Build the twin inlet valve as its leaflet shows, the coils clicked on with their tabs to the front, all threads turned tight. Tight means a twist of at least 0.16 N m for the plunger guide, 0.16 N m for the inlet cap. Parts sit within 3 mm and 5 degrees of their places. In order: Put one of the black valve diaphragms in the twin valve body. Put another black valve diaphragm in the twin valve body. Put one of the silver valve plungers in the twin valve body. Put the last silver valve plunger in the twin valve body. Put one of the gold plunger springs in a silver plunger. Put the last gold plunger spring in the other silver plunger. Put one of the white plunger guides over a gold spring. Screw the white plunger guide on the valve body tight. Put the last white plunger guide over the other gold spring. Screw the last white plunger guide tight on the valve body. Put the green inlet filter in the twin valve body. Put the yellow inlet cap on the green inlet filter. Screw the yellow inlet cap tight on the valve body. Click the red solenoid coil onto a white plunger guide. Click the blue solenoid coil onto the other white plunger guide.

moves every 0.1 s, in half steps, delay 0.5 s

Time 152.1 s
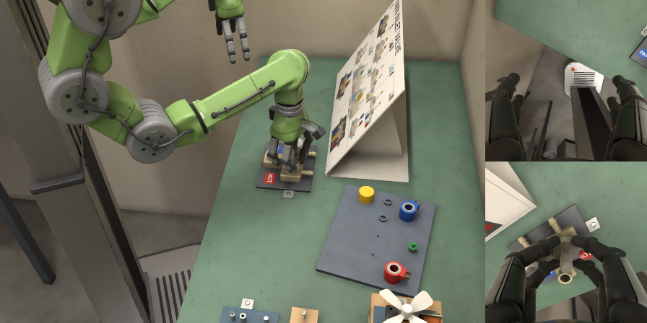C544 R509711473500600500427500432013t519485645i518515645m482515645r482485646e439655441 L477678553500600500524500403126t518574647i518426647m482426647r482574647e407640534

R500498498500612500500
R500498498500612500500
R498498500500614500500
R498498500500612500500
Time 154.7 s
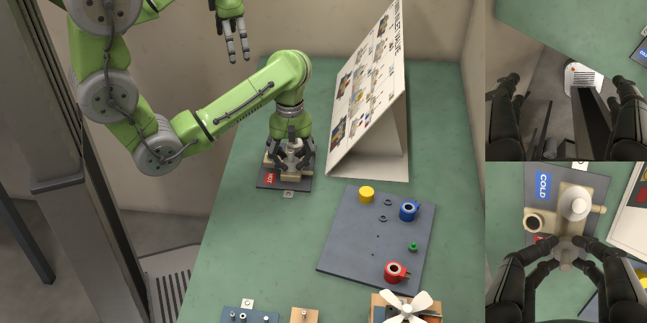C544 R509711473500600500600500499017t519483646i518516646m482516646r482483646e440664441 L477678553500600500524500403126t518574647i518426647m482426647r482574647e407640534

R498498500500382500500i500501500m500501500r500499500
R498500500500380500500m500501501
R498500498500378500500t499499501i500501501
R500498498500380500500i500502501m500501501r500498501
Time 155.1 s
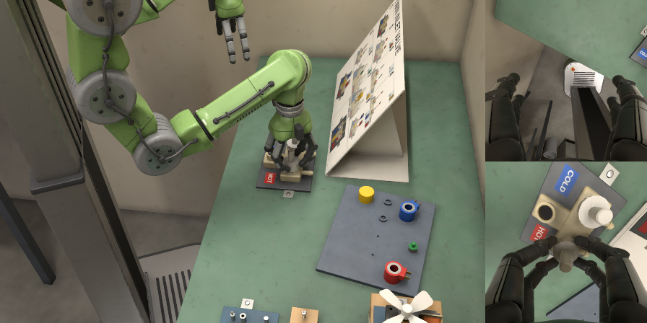C544 R509711473500600500584500555022t519481645i518519645m482519645r482481646e440664441 L477678553500600500524500403126t518574647i518426647m482426647r482574647e407640534

R500498500500380500500t499498501m500501501
R498498500500380500500
R498500498500380500500
R498500500500382500500
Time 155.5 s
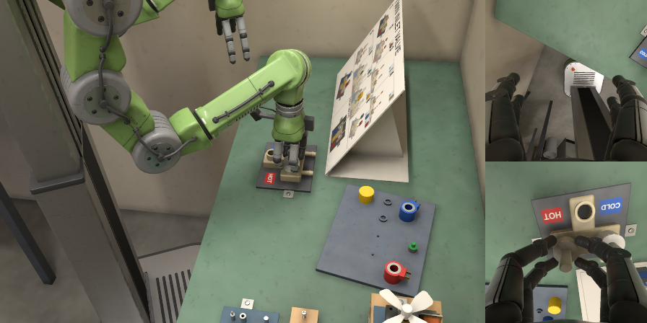C544 R509711473500600500522500598023t519480646i518520645m482520646r482480646e440662441 L477678553500600500524500403126t518574647i518426647m482426647r482574647e407640534

R498500500500380500500
R498498498500380500500
R498498498500380500500
R498500500500380500500
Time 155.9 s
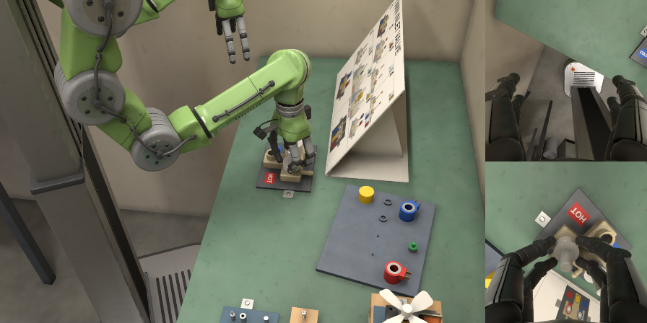C544 R509711473500600499438500579027t518479647i518521646m482522647r482479647e440661441 L477678553500600500524500403126t518574647i518426647m482426647r482574647e407640534

R498500500502380500500
R498498498502382500500
R498498498500382500500
R500498500500380498500
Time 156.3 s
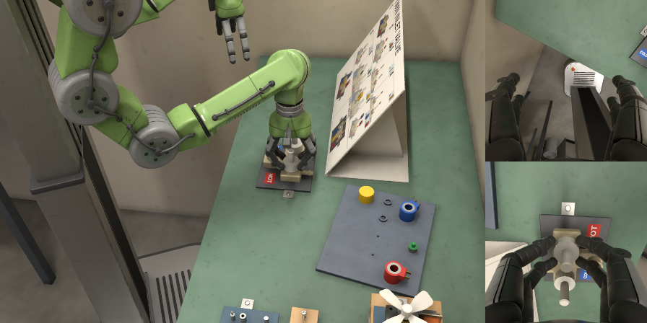C544 R509711473500600499400500491027t518478647i518521646m482522647r482478647e439658441 L477678553500600500524500403126t518574647i518426647m482426647r482574647e407640534

R500498500500382498500
R498500498500396500500
R498500498500414500500
R498500498500450500500
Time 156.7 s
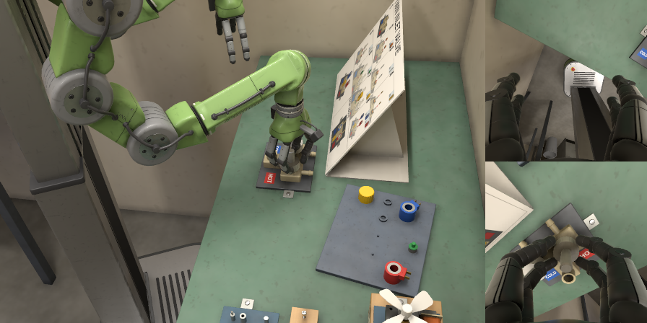C544 R508711473500600500434500425027t518478647i518521646m482522647r482478647e439656441 L477678553500600500524500403126t518574647i518426647m482426647r482574647e407640534

R498498500500482500500
hold
hold
Rt500503500i500498500m500497500r500503500
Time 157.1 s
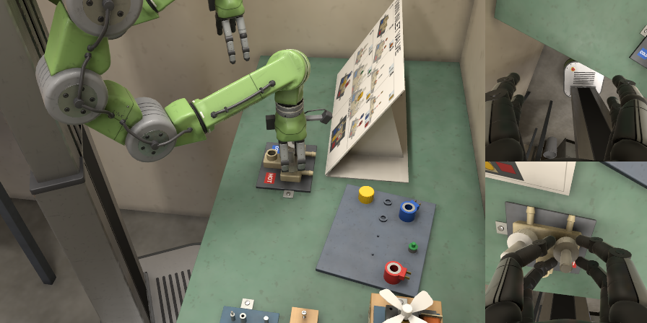C544 R509711473500600500509500400027t518478647i518521646m482522647r482478647e439654441 L477678553500600500524500403126t518574647i518426647m482426647r482574647e407640534

Rt500505500i500496500m500495500r500505500
Rt500506500m500495500
Rt500506500i500496500m500495500r500505500
Rt500500499i500496501m500499500r500501500
R500500498500506500500t500504498i500495499m500493498r500506498
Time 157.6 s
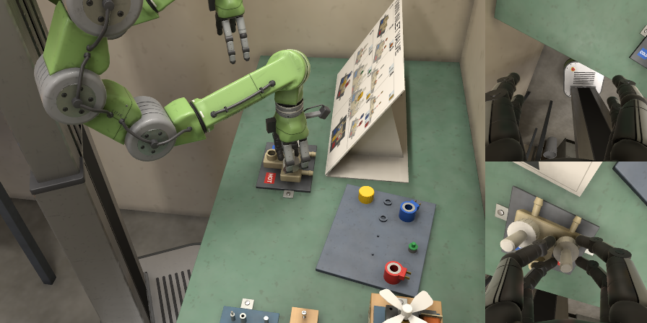C544 R508711473500600500524500403027t518478647i518521646m482522647r482478647e439653440 L477678553500600500524500403126t518574647i518426647m482426647r482574647e407640534

R500500498500528500500t500511495i500486494m500484493r500515494
R498500500500552500500t500518493i500478489m500476489r500524489
R498498500500582500500t500513495i500485493m500484493r500517493e498492498 Le500502500
R500498500500604500500t500511496i500486494
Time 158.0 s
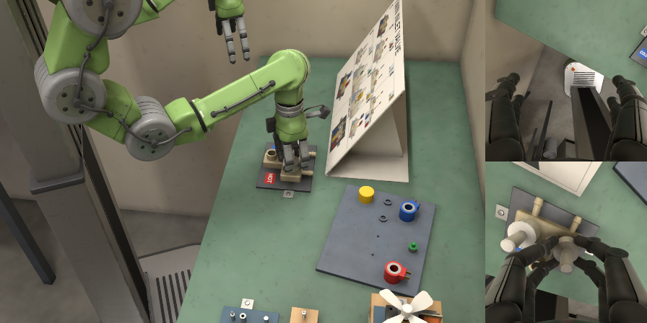C544 R508711473500600500524500403019t518483647i518518647m482518647r482482647e439653441 L477678553500600500524500403126t518574647i518426647m482426647r482574647e407640534

R500498498500614498500t500511495i500484493m500483493r500517493
R498498498500616498500t499513495i500482492m500480492r500519492
R500498500500616500500t499514494i500479491m500478490r500522490
R500498500500616500500t499515493i500478490m500478490r500523489
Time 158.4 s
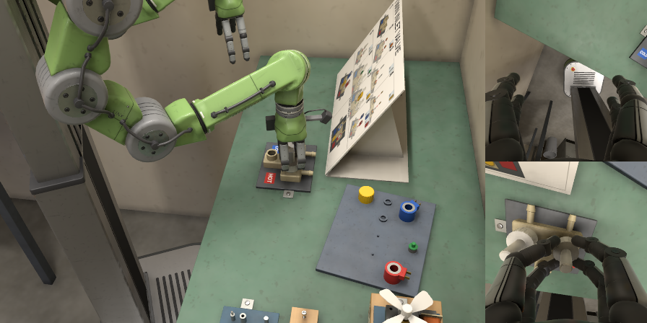C544 R508712473500600500497500400014t519485646i518515646m482515646r482485646e439654441 L477678553500600500524500403126t518574647i518426647m482426647r482574647e407640534

R500498498500618500500
R498498498500618500500
R498498498500616500500
R498496500500616500500
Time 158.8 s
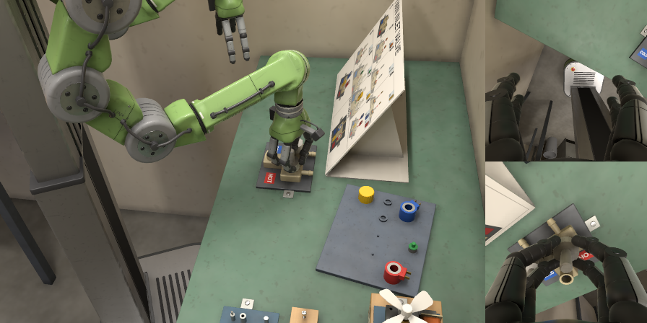C544 R509712473500600500417500444014t519486646i518516646m482515646r482485646e439655441 L477678553500600500524500403126t518574647i518426647m482426647r482574647e407641534

R498496500500616500500
R500498500500616500500
R498498500500618500500
R498496500500616500500
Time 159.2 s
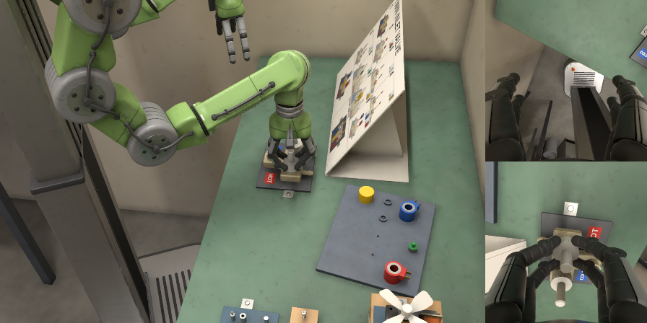C544 R509712473500600500403500526013t519486646i518515646m482515646r482485646e439658441 L477678553500600500524500403126t518574647i518426647m482426647r482574647e407641534

R500496500500616500500
R500496500500614500500
R500496500500602500500
R500496500500588500500
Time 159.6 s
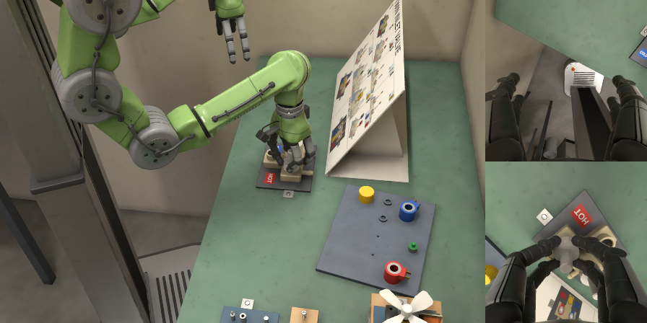C544 R509712473500600500456500590013t519486646i518515646m482515646r482485646e439660441 L477678553500600500524500403126t518574647i518426647m482426647r482574647e407641534

R500496500500572500500
R500496500500560500500
R500496500500554500500
R498498498500550500500
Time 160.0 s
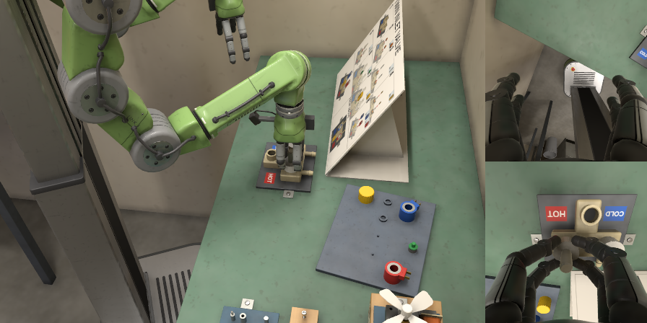C544 R509712473500600500527500596013t519486646i518515646m482515646r482485646e440661441 L477678553500600500524500403126t518574647i518426647m482426647r482574647e407641534

R498496498500532498500
hold
R500496500
R500496500500502500500
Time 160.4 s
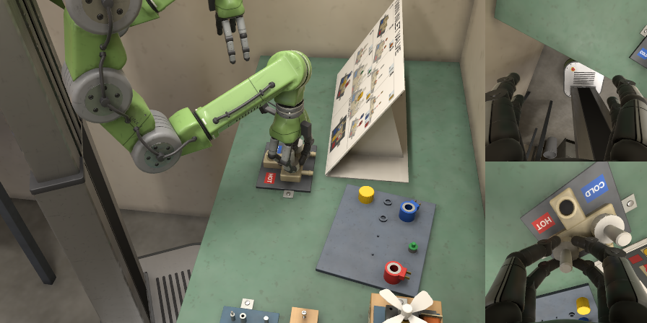C544 R509712473499600500571500570013t519486646i518515646m482515646r482485646e440662441 L477678553500600500524500403126t518574647i518426647m482426647r482574647e407641534

hold
R500496500500504500500
R500496500500516500500
R500496498500526500500
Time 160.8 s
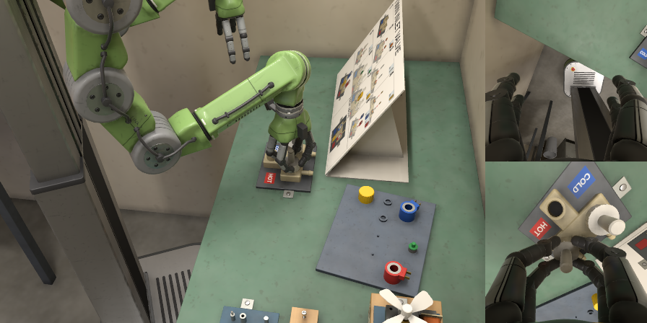C544 R508712473500600500583500556013t519486646i518515646m482515646r482485646e439663441 L477678553500600500524500403126t518574647i518426647m482426647r482574647e407641534

R500496498500522500500
hold
hold
R500496500500516500500
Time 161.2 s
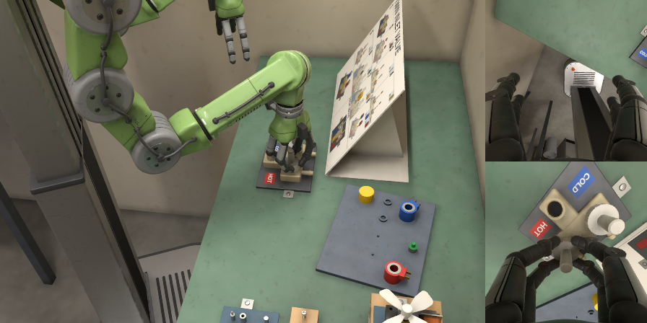C544 R509712473500600500585500553013t519485646i518515646m482515646r482485646e440663441 L477678553500600500524500403126t518574647i518426647m482426647r482574647e407641534

R500496500500528500500
R498496498500522498500
hold
R498496498500506500500i501480490r501521490
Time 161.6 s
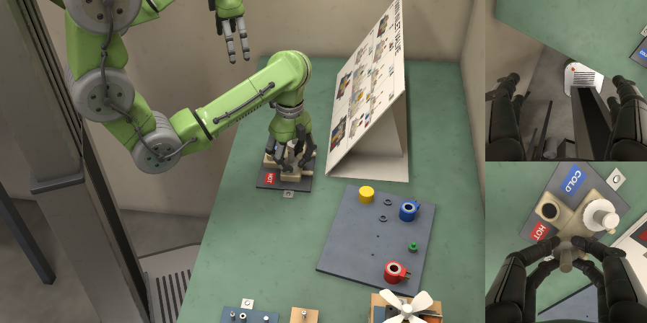C544 R509712473499600500589501545013t519485646i518515646m482515646r482485646e440663441 L477678553500600500524500403126t518574647i518426647m482426647r482574647e407641534

hold
hold
hold
hold
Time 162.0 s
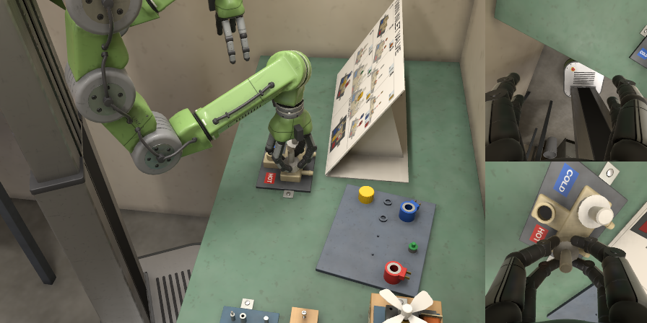C544 R509712473500600500594500535014t518485646i518514645m482515646r482486646e440663441 L477678553500600500524500403126t518574647i518426647m482426647r482574647e407641534

Rt500508497i500489496m500488496r500511496
Rt500499500i500499500m500499500r500501500
Ri500501500m500501500r500499500
Rt500499500i500502500m500501500r500498500
Rt500499500i500503500m500501500r500497500
Rt500498500i500503500m500502500r500497500
Rt500497499i500503499m500503499r500497499
R500500500i500503499r500497499
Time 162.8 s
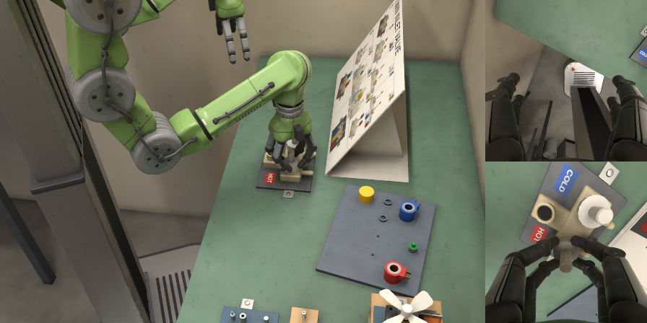C544 R509712473500600500594500534016t518483646i518514646m482516647r482485646e440663441 L477678553500600500524500403126t518574647i518426647m482426647r482574647e407641534

Rt500499500
Ri500501500r500499500
hold
Ri500501501r500499501
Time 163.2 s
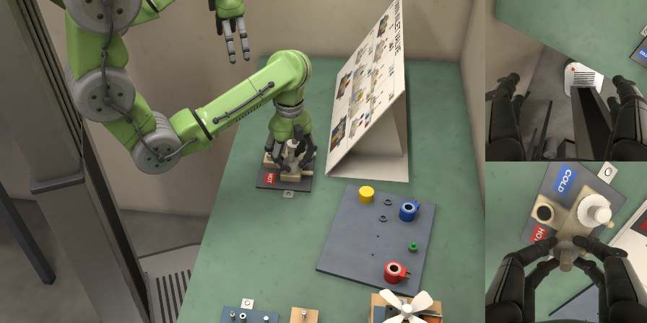C544 R509712473500600500594500533020t518481647i518517646m482518647r482483646e440663441 L477678553500600500524500403126t518574647i518426647m482426647r482574647e407641534

Rt500499500m500501501
Ri500501501r500499501
hold
Ri500501500r500499500
hold
R498486498
R498466498
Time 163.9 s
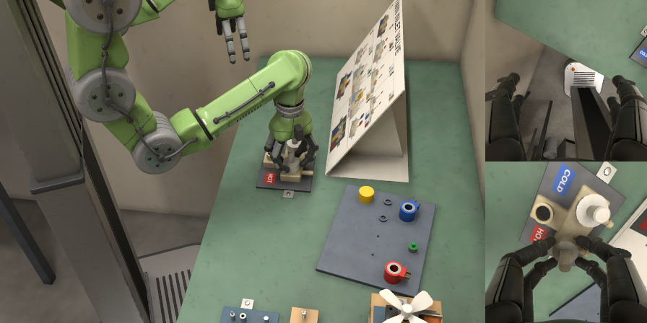C544 R509712473500600500595500532027t518478646i518521646m482522647r482479647e440663441 L477678553500600500524500403126t518574647i518426647m482426647r482574647e407641534

R507444491500496500500
R523428476500488500500
R545438453500478500500
R570468427500466500500
R587490410500460500500
R591498405498458500500
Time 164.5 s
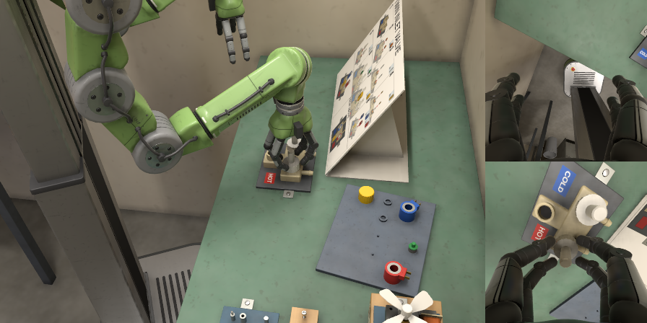C544 R509707472500600500594500533028t518478646i518522646m482522647r482478646e441662442 L477678553500600500524500403126t518574647i518426647m482426647r482574647e407641534

R593500407498456498500
R591500407500456498500
R589498405500456498500
R589498405498456498500
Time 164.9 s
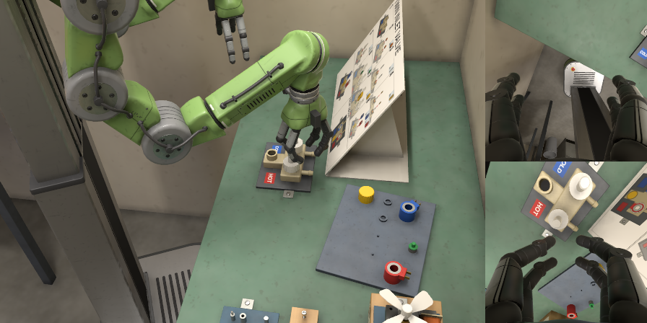C544 R520697461500600501586500550028t518478646i518522646m482522647r482478646e451657442 L477678553500600500524500403126t518574647i518426647m482426647r482574647e407641534

R591498407498456498500
R591498407499456496500
R586508412499458496500
R577524421500462498500
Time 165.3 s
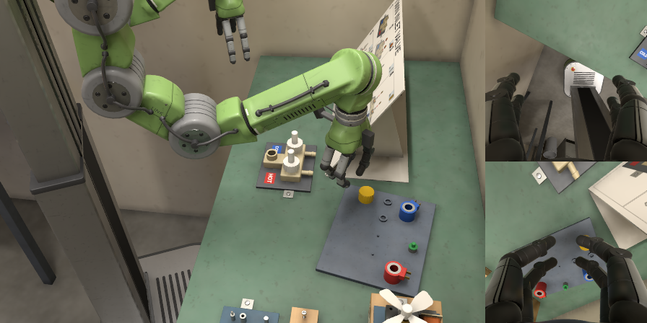C544 R538697443499600501569500572028t518478646i518522646m482522647r482478646e464654440 L477678553500600500524500403126t518574647i518426647m482426647r482574647e407641534

R556538443500472498500
R528548473497486496500
R507542495
R499520504
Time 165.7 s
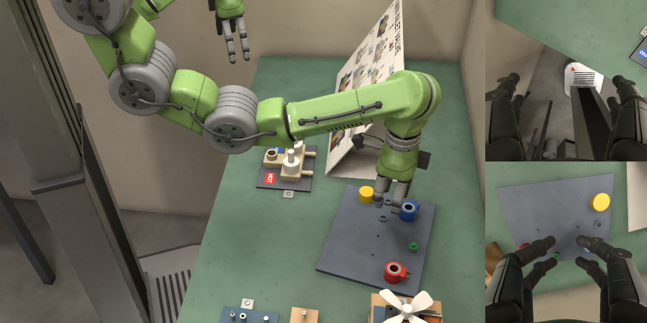C544 R558697423499600501543500590028t518478646i518522646m482522647r482478646e483646433 L477678553500600500524500403126t518574647i518426647m482426647r482574647e407641534

hold
hold
hold
hold
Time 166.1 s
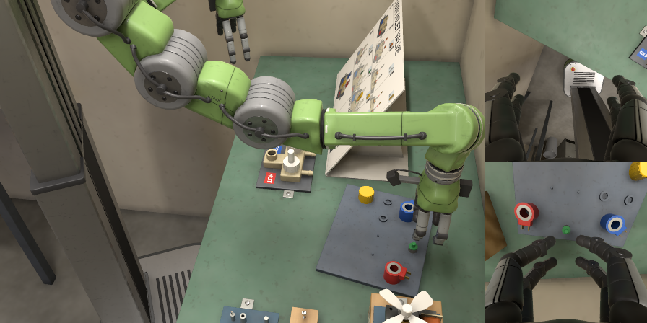C544 R570706411498600500523500597028t518478646i518522646m482522647r482478646e495638427 L477678553500600500524500403126t518574647i518426647m482426647r482574647e407641533

hold
R498498502
hold
R496498503
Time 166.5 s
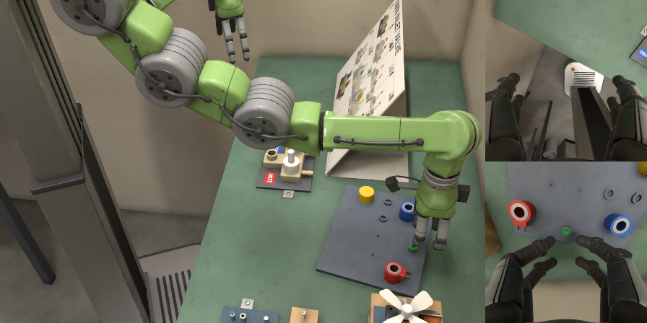C544 R570707411500600500524500597028t518478646i518522646m482522647r482478646e495639427 L477678553500600500524500403126t518574647i518426647m482426647r482574647e407641534

hold
hold
R498520500t500502500i500498500m500497500r500502500e502516500
R498540500t500504500i500496500m500495500r500504500
R496542501t500504500r500504500
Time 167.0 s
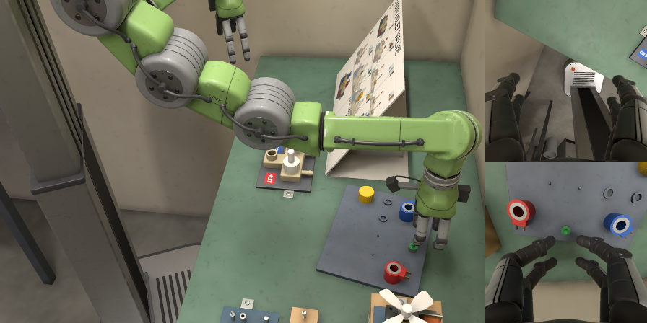C544 R570708411500600500524500597028t518478646i518522646m482522647r482478646e495639427 L477678553500600500524500403126t518574647i518426647m482426647r482574647e407641534

R498528500t500501500i500499500m500498499r500501500
R496518501t500505499i500493498m500492497r500508498
Rt500501500i500499500m500499500r500502500
Rt500504499i500494499m500494499r500506499
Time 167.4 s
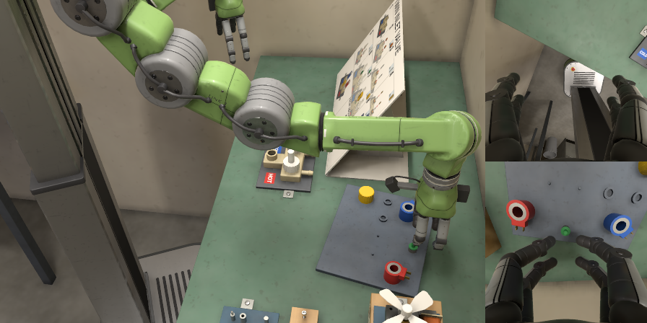C544 R570711411500600500524500597026t518479646i518521646m482521647r482479646e495641427 L477678553500600500524500403126t518574647i518426647m482426647r482574647e407641534

Rt500509497i500487496m500488496r500512496
Rt500499501i500501501m500503501r500498501
hold
Rt500494502i500508503
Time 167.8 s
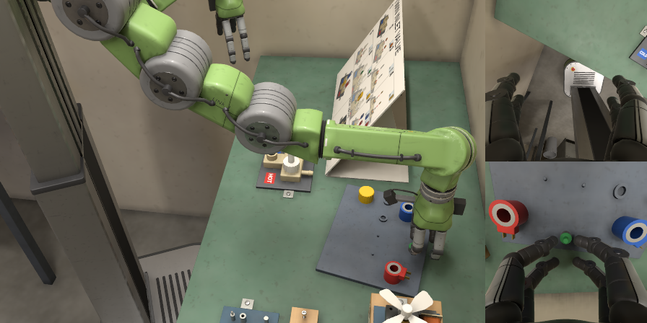C544 R570717411500600500524500597017t518484646i518517646m482515645r482484646e495641427 L477678553500600500524500403126t518574647i518426647m482426647r482574647e407641534

Ri500504501
Rt500499500
hold
hold
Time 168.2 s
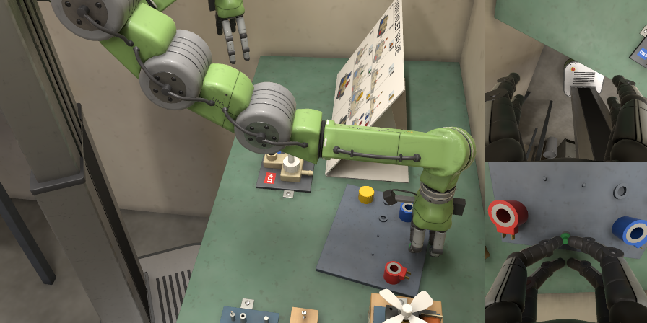C544 R570717411500600500524500597009t518487645i518512645m482510645r482489645e495641427 L477678553500600500524500403126t518574647i518426647m482426647r482574647e407641534

Rt500505500i500495500m500495500r500505500
hold
R498496498t500505500i500495500m500495500r500505500
Rt500505500i500495500m500495500r500505500
Rt500505500i500495500m500495500r500505500
Rt500505500i500495500m500495500r500505500
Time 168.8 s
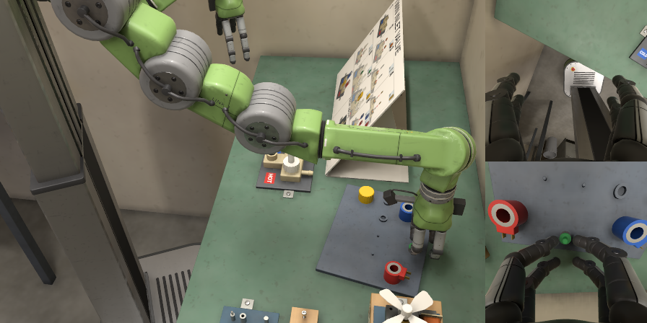C544 R570717411500600500524500597019t518483647i518517647m482517647r482483647e495641427 L477678553500600500524500403126t518574647i518426647m482426647r482574647e407641534

Rt500500499i500499500m500494500r500506500
Rt500503499i500496498m500497499r500503499
Rt500506497i500490496m500494497r500506497
Rt500508497i500490496m500493496r500507496
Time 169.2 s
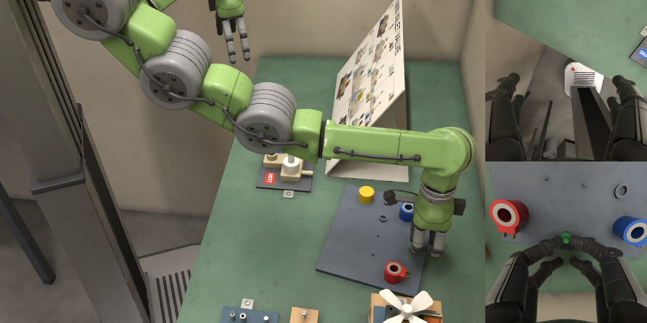C544 R570716411500600500524500597008t518489647i518512647m482512647r482488647e495641427 L477678553500600500524500403126t518574647i518426647m482426647r482574647e407641534

Ri500490496m500493496r500507496
hold
hold
hold
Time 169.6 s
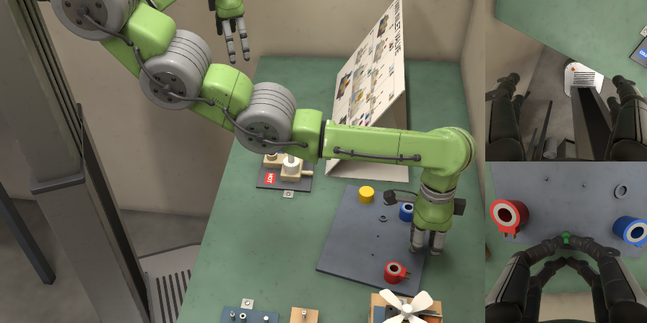C544 R570716411500600500524500597005t518490647i518511647m482507647r482493647e495641427 L477678553500600500524500403126t518574647i518426647m482426647r482574647e407641534

hold
hold
hold
hold
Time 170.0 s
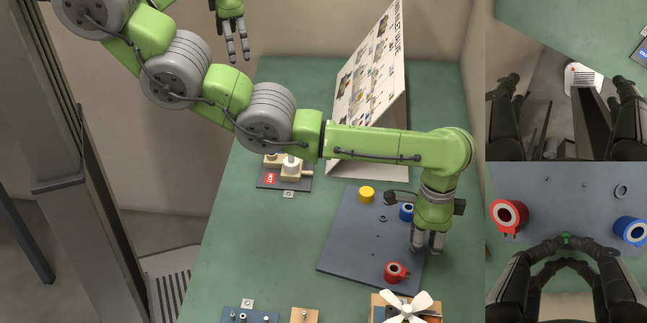C544 R570716411500600500524500597004t518491647i518510647m482506646r482494646e495641427 L477678553500600500524500403126t518574647i518426647m482426647r482574647e407641534

R496476503
R496452503
R498424502
R493410505500496500500
R472414529500480500500
R448434555500462502500
R427464578500448502500
R413486592500438502500
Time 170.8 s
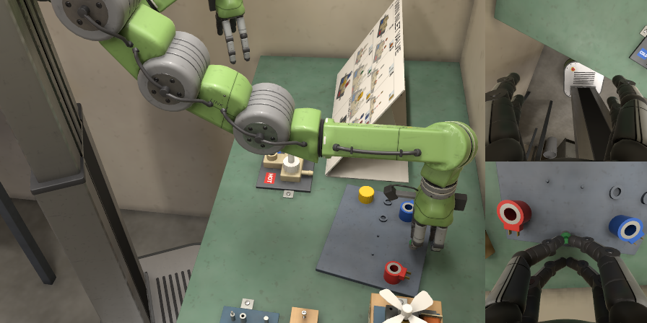C544 R570710411500600500524500597004t518491647i518510647m482506646r482494646e494641427 L477678553500600500524500403126t518574647i518426647m482426647r482574647e407641534

R408498597500432502500
R408500597500432502500
R408502597500432502500
R408502597500432502500
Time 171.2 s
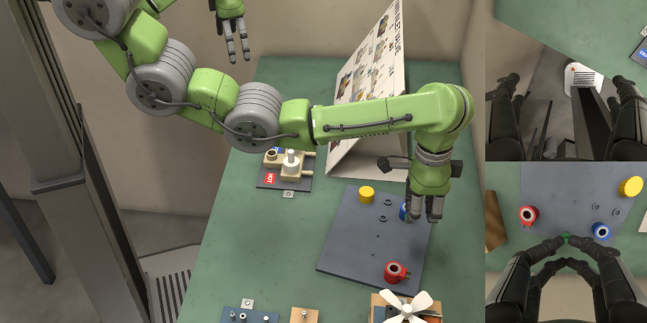C544 R563694418501600500505500600004t518491647i518510647m482506646r482494646e485645432 L477678553500600500524500403126t518574647i518426647m482426647r482574647e407641534

R408500597501432504500
R408500597501432504500
R408502597500432502500
R408502597502432502500
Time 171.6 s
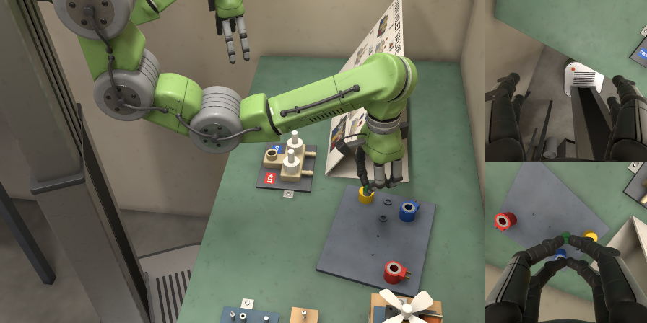C544 R546693436501600500464501593004t518491647i518510647m482506646r482494646e471649438 L477678553500600500524500403126t518574647i518426647m482426647r482574647e407641534

R407500595502432502500e445490496 Le500502500
R409502595500432502500
R415514590500436502500
R425530578502444502500
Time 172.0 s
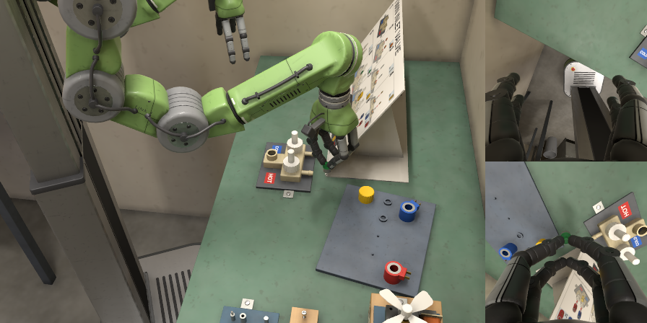C544 R525693459501600499420501560004t518491647i518510647m482506646r482494646e450651443 L477678553500600500524500403126t518574647i518426647m482426647r482574647e407641534

R451544548502464502500
R477548522502484502500
R493534505
hold
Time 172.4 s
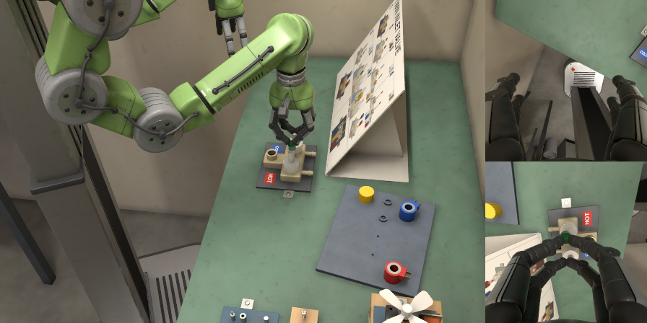C544 R508693477501600499402501521004t518491647i518510647m482506646r482494646e442650442 L477678553500600500524500403126t518574647i518426647m482426647r482574647e407641534

hold
hold
hold
hold
